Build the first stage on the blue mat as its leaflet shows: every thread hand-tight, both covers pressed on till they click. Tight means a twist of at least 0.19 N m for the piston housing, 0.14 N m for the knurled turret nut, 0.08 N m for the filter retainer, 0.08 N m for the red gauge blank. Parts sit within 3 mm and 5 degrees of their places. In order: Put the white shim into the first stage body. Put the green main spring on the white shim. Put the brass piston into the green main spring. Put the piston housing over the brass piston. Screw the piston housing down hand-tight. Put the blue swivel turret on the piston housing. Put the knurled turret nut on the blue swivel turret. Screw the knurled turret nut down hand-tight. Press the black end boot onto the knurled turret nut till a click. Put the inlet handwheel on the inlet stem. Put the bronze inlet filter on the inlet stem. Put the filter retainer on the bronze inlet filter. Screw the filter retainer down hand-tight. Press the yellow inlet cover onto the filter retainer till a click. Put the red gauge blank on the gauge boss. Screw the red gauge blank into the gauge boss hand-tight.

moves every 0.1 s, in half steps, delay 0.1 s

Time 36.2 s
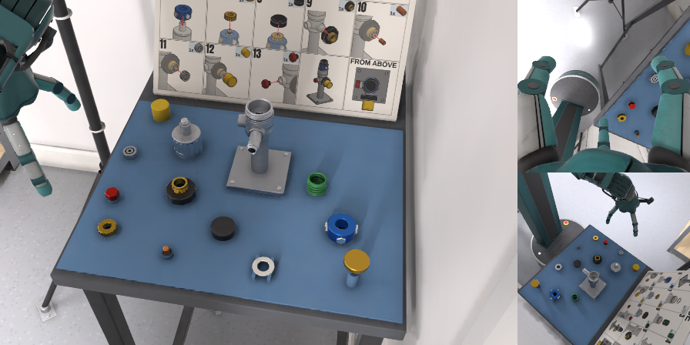C548 R419632382501599515600500493148t500416653i573542653m427542653e420579308

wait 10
B500500494
B500500480
B500500461
R503500500 B500500448
B500500443
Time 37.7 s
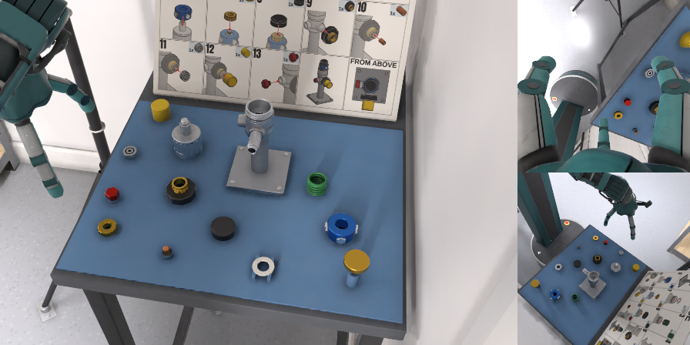C548 R426632381502599515599500487148t500416653i573542653m427542653e423579307

R503500500 B500500448
B500500460
B500500479
B506500495
R496500502 B518500502
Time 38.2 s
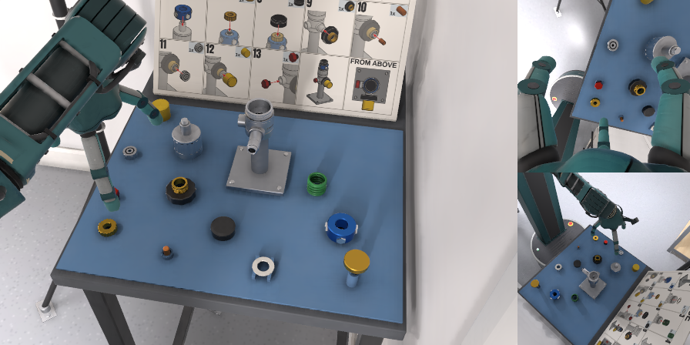C548 R448632377504599515596500471148t500416653i573542653m427542653e432579304

B528500502
B527500501
B516500500
hold
hold
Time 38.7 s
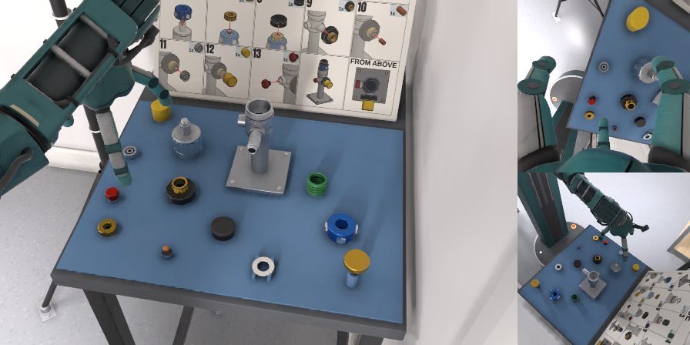C548 R450633389504599514596500471148t500416653i573542653m427542653e434579315

R495490483
hold
hold
hold
hold
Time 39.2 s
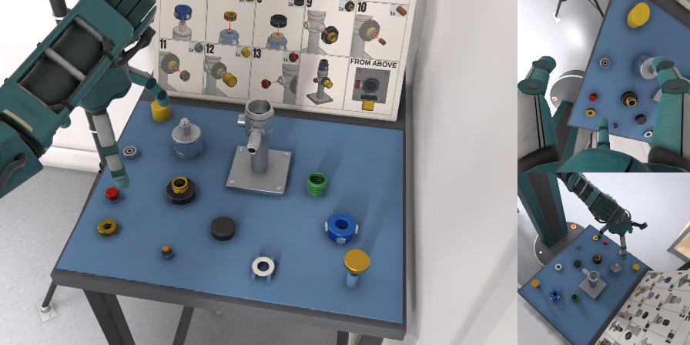C548 R449632387505599515596500471148t500416653i573542653m427542653e434579314

hold
hold
R506498492502494494500t500502500i499499500m501499500
R517500491504488485500t500507500i494497500m506497500
R529500482507476472500t500512500i490494500m510494500
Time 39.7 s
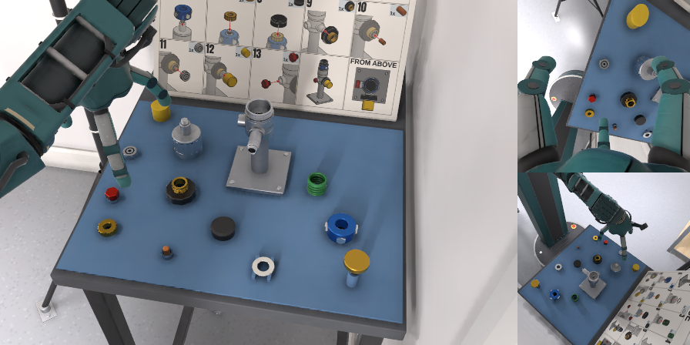C548 R450632386506599515596499473148t500416653i572542653m428542653e434579314

R538498474510466462500t500511500i490494500m510494500
R542498467508458458500t500508500i491495500m509495500
R543498462506454457500t500505500i491495500m509495500
R544498464502450458500t500504500i491495500m509495500
R544500466497448459500t500506500i491495500m509495500
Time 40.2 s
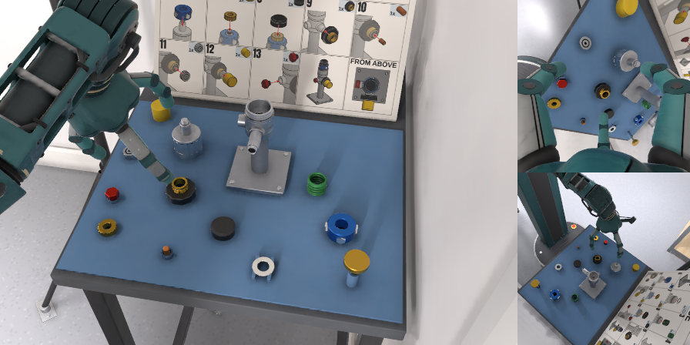C548 R462632379532590530593464507116t500432653i556533653m444533653e429584304

R543500468493446464500t500507500i491495500m509495500
R542498467490446467500t500508500i490494500m510494500
R540498465486444469500t500508500i490494500m510494500
R539498464484442472500t500508499i490494497m510494497
R539498464481442475500t500508500i490494492m510494492
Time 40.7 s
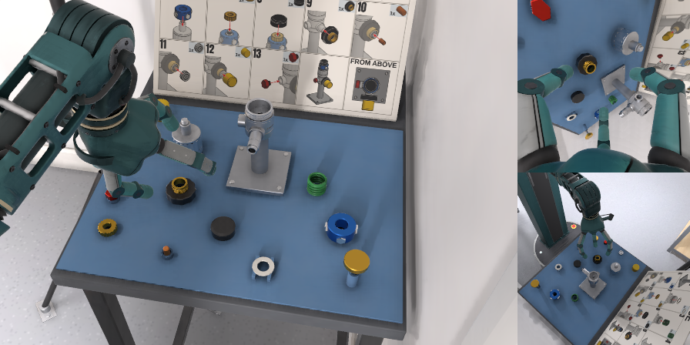C548 R474631370540581543561441553086t500443653i542524653m458524653e428585298

R537496466479442478500t500508500i490494488m510494488
R539496467476442481500t500511498i489494487m511494487
R539496467476442486500t500512492i490494491m510494491
R537496466472442488500t500512489i497498496m503498496
R534496466470442489500t500512487i498499499m502499499
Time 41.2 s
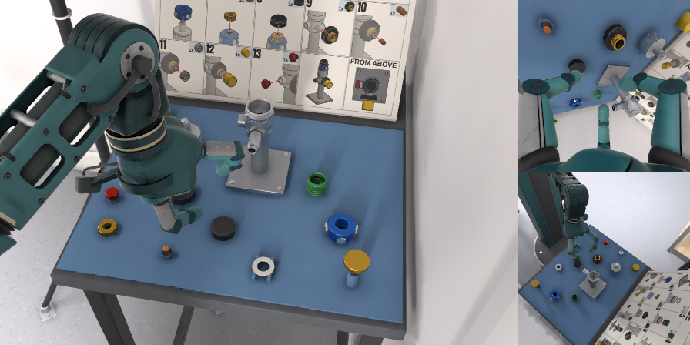C548 R483630361530583547518447583052t500458650i527515638m473515638e429585297

R533496468468444492500t500511491i498499499m502499499
R533496468464446494500t500505499i496498498m504498498
R532496466461448497500t500501503i490494495m510494495
R532494466459450501500t500495502i500500501m500500501
R532496466459450503500t500500497
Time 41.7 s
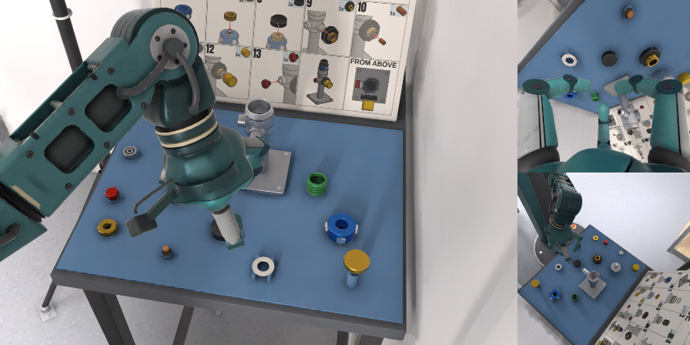C548 R492629351515594531469475592035t500471640i521512635m479512635e435583301

R529496470462448506500t500505495i502501501m498501501
R528498471468450508500t500505497i502501500m498501500
R526500477474454507500t500502499i501501500m499501500
R518506484483466505500
R511510493493480502500
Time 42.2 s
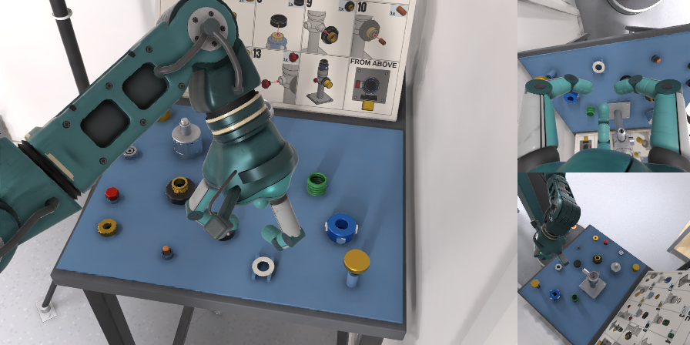C548 R499629343501600503430499572036t500473636i523513636m477513636e441581306

R504510498499490502500
R501508498
hold
hold
hold
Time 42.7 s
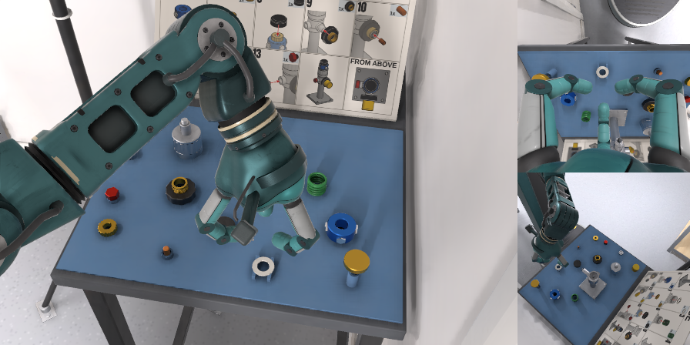C548 R501631341499600500424500564037t500473636i523513636m477513636e442580306

R499504502
R499518502e498518499
R500534500e498536499
R500544500e498546499
R500542500e500544500
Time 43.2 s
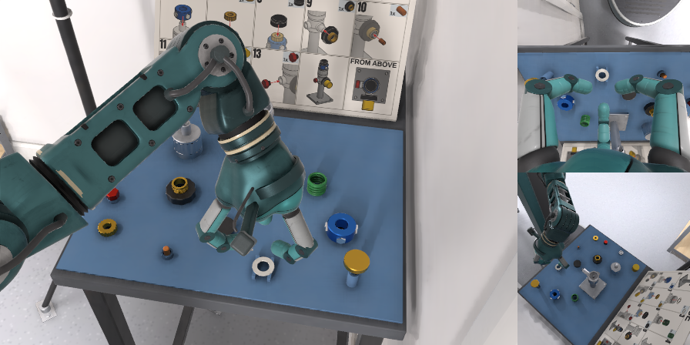C548 R501637341500600500424500565037t500473636i523513636m477513636e441587306

R500534500e500538500
R500516500e500520500
hold
hold
hold
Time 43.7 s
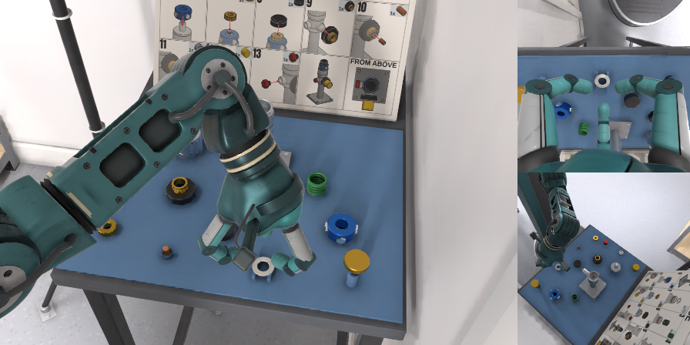C548 R501642341500600500424500565037t500473636i523513636m477513636e441592306

hold
R502512501
R504522501
R506528502501498498500
R506530502
R502530501
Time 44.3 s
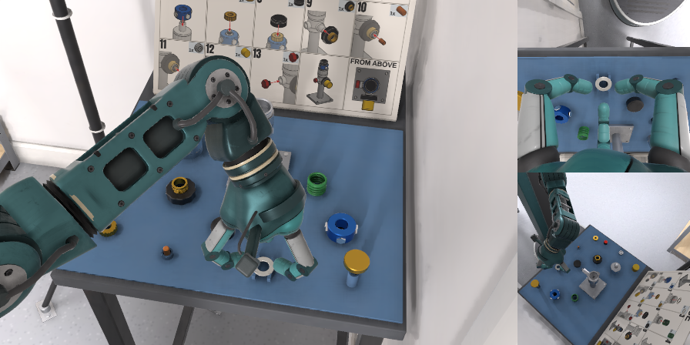C548 R502646342500600500423500564037t500473636i523513636m477513636e442591306

R500524500
R500518500
R500514500
hold
R500502500
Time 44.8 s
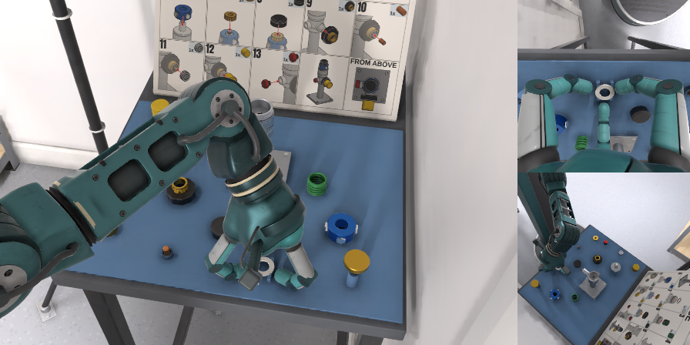C548 R502652342500600500423500564037t500473636i523513636m477513636e442591306

hold
hold
R500500497t500503500i498499500m502499500
R498500493t500505500i496498500m504498500
R499500492
R499500492t500504500i496498500m504498500
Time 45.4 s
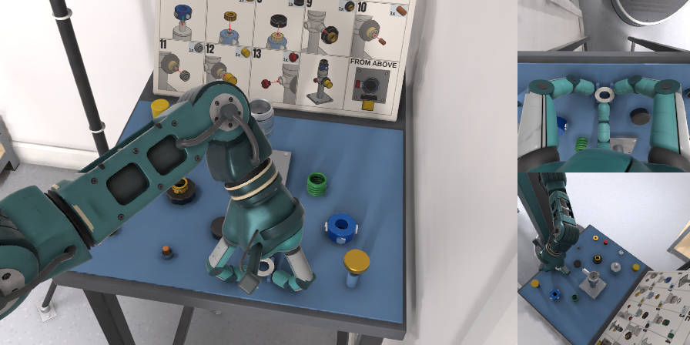C548 R502652341500600500423500564031t500476636i521512636m479512636e441592306

Ri501500500m504498500
R499500494t500503500i501500500m504498500
Rt500498500m504498500
Rm504498500
Rm504497500
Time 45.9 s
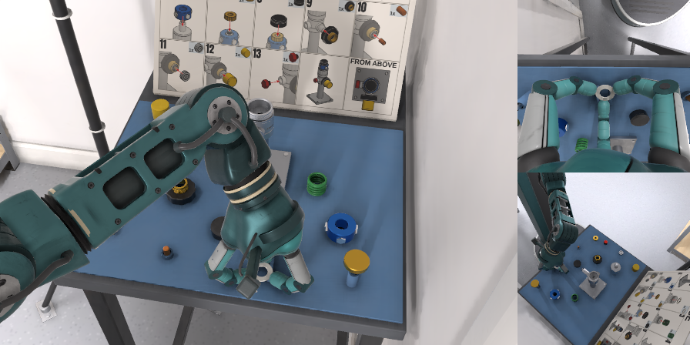C548 R501652340500600500423500564027t500478636i521512637m483510637e441592305

Rm504497500
Rm504497500
Rm505497500
Rt500501500i499500500m501500500
Rt500503499i496498498m502499498
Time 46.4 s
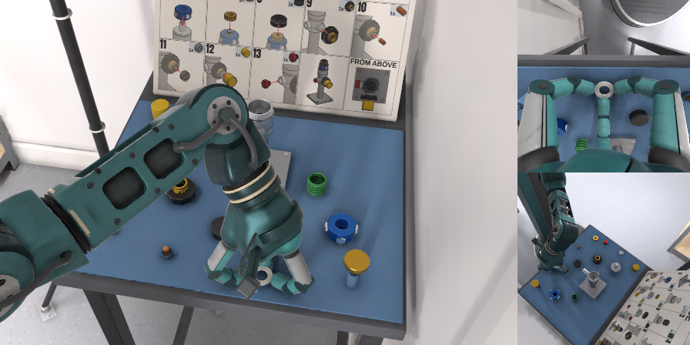C548 R501652340500600500423500564024t500477636i521512637m488507637e441592305

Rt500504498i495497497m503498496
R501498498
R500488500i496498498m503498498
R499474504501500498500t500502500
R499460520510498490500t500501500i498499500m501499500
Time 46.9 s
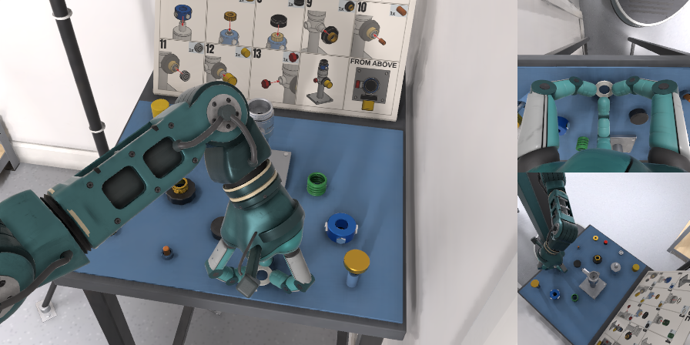C548 R501650340500600500423500564020t500479635i519511635m489506635e441592304

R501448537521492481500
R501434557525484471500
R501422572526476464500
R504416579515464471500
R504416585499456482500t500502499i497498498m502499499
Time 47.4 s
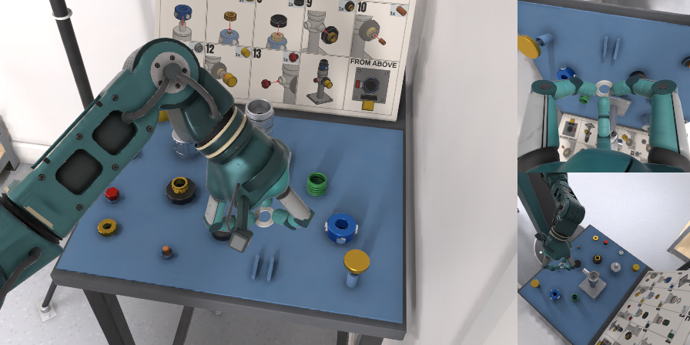C548 R502633354521596520415508553020t500480636i519511636m489506635e435594302

R504424592487452494500t500501499
R500438597478452505500t500501500i498499499m501499500
R496458592472458516500
R492474581469462524500
R491490559475472521500m501499499
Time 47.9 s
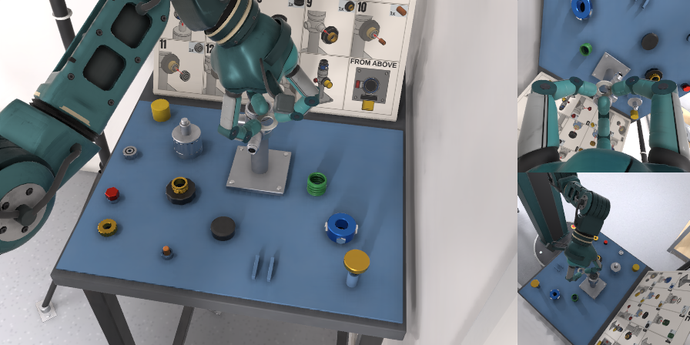C548 R502616380508599508401507508020t500480636i519511636m490506636e445582324

R493500541485484516500t500501499i497499499m502499498
R497506520493492509500t500502499
R499504507t500501499
Rm501499499
Ri498499499
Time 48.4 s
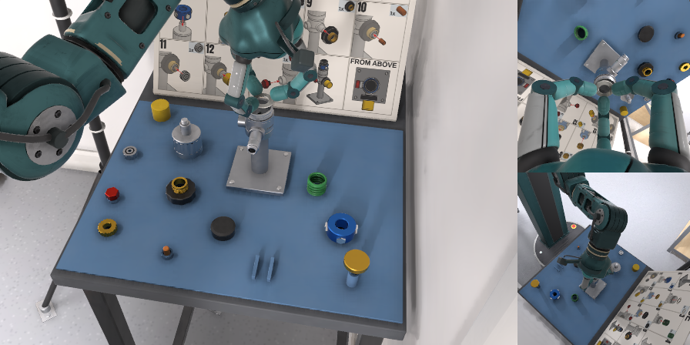C548 R501617385500600500400500500020t500480636i519511636m490506636e449576331

hold
hold
R495506506498500499500
R493512509
R494516508
R496514502
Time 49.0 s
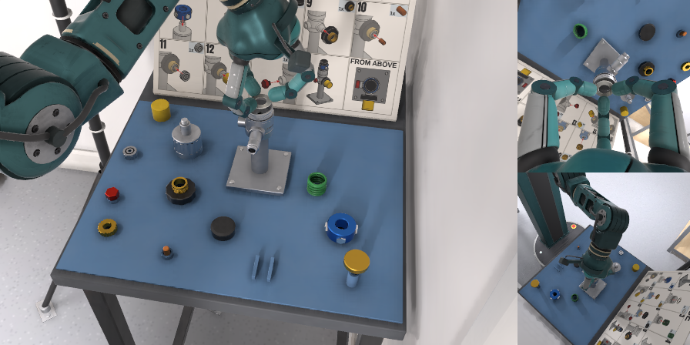C548 R500618386500600500400500500020t500480636i519511636m489506636e448576332

hold
R500502500
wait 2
Ri498500499
Rt500501500i499500500m501500500
Rt500499500i501500500m499500500
R500500500500498500500t500498500i501501500m499501500
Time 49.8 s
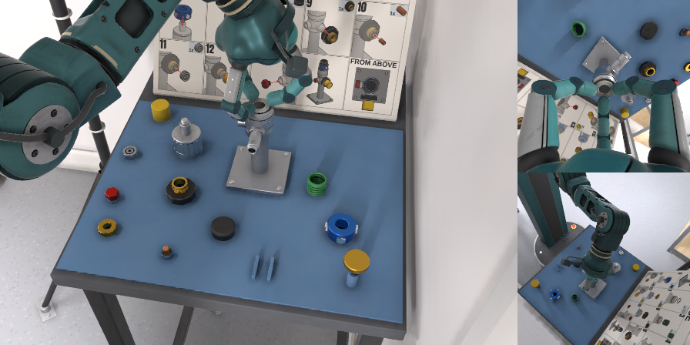C548 R499620387500600500400500500020t500480636i519511636m489506636e448576331

Rt500497500i502501500m498501500
Rt500497500i503502500m497502500
Rt500495500i505503500m493504500
Ri506503500m489506500
hold
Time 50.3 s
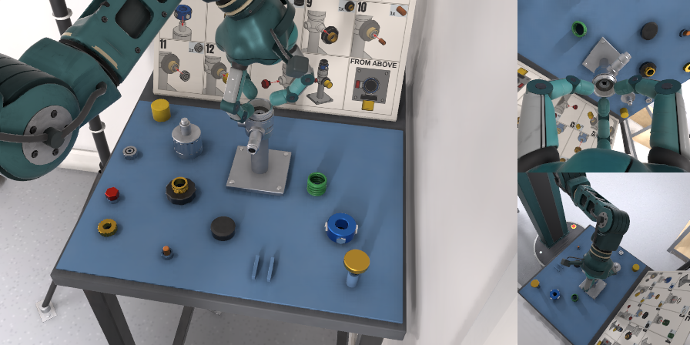C548 R499620387500600500400500499030t500474636i523513636m484509636e448576331

Rt500499501
R500498500i500500501
R500490500i498499501
R503482500501500498500
R511480499508500493500i498499500
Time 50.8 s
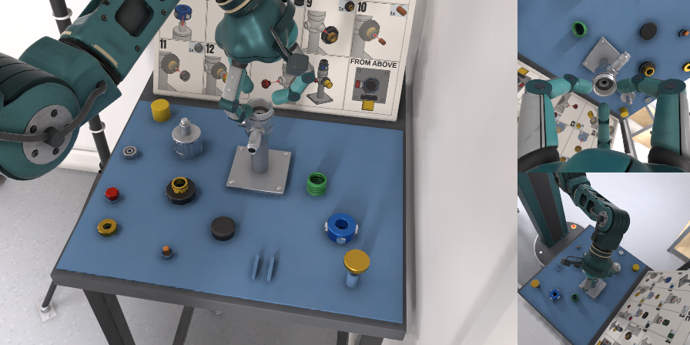C548 R499619387500600500400500499039t500473637i525514637m477513636e448576331

R524484496514500486500
R542490492523502477500
R557496489530502472500
R564520484523496477500
R562546480507490491500
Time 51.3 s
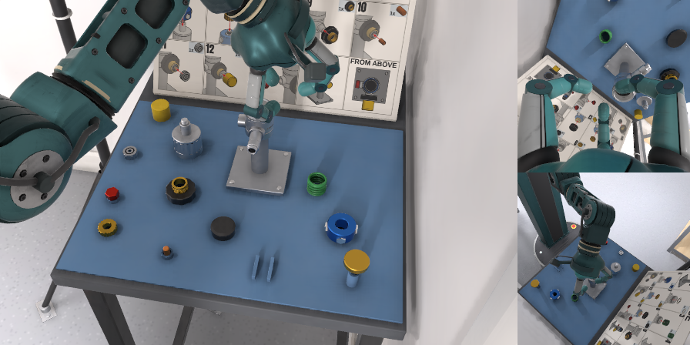C548 R510616386518597518402518501038t500473637i524514637m477513636e447581325

R550564473488486509500
R538570469474486523500
R525572471473488525500
R517570478478492518500
R508558483486496512500
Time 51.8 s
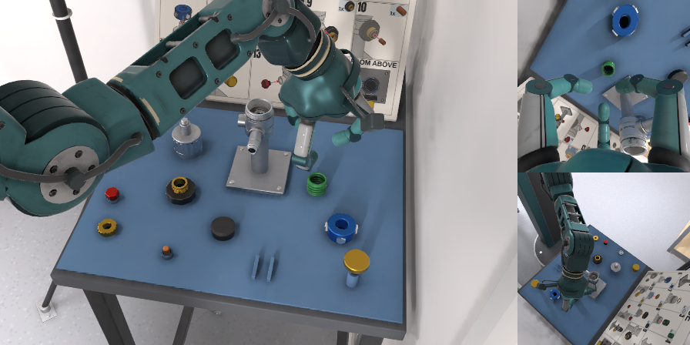C548 R521634378504600505401504488038t500473637i524514637m477513636e455578324

R502542491493498505500
R501528496
R501516498
hold
hold
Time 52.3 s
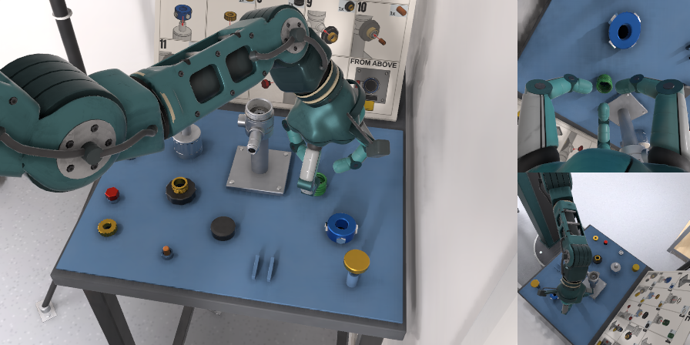C548 R521643376500600500401500486038t500473637i524514637m477513636e459573326

hold
R500510500
R501520498
R504524498
R503522500
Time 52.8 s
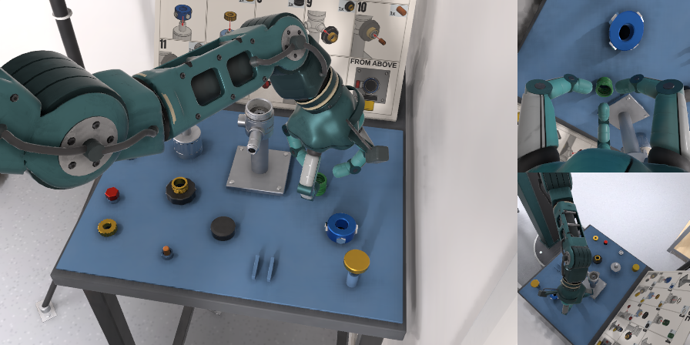C548 R522646376500600500401500486038t500473637i524514637m477513636e460573327

R500518500
R500512500
R500506500
R500502500
hold
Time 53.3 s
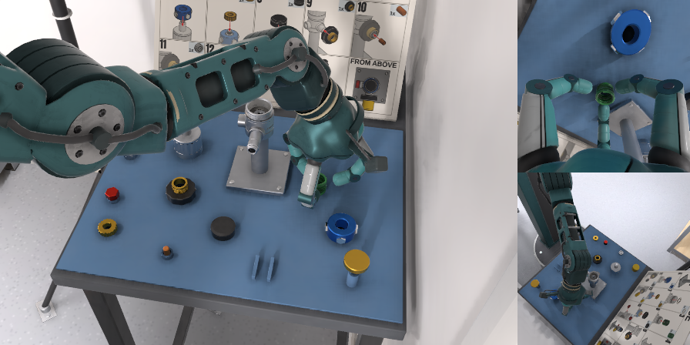C548 R522649376500600500401500486038t500473637i524514637m477513636e461571328

hold
Rt500505500i495497500m504498501
hold
Rm504498500
Rt500503500i495497500m505497500
Rt500503500i495497500m505497500
Rt500504500i500500499m500500499
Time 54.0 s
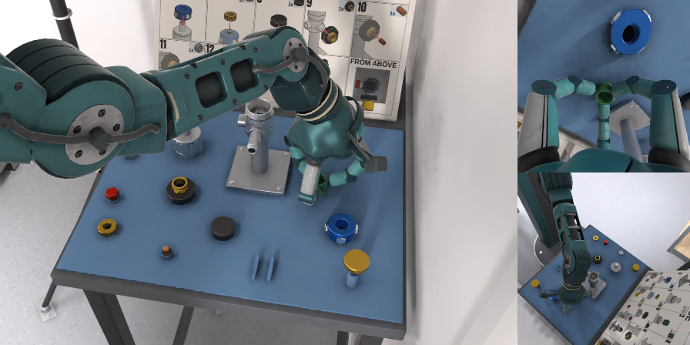C548 R522649376500600500401500486028t500478637i519511637m481511637e461571328

Rt500504500
Rt500504500
Rt500500499i497498499m503498499
Rt500500498i494496497m507496497
Rt500501497i493496496m508496496
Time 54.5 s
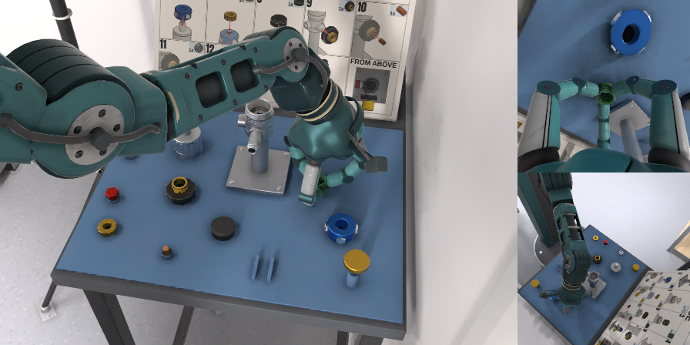C548 R522650376500600500401500486025t500482637i519511636m480511637e461571328

Ri494497497
Rt500502499m506497497
hold
hold
R500486500
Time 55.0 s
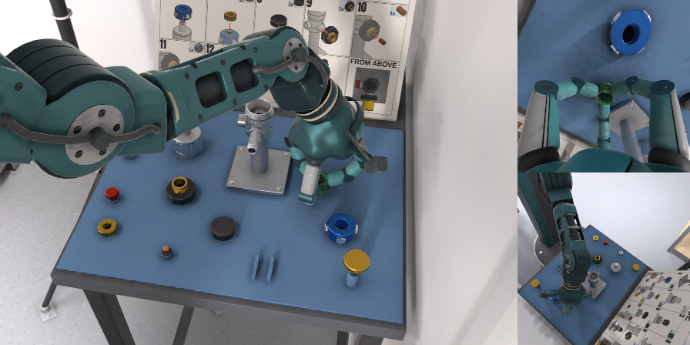C548 R522649376500600500401500486023t500482635i518510636m482510636e461571328

R500472500
R498454506504504495500
R493438515510508490500m506497497
R489426524519514482500
R484418533529520477500m506497497
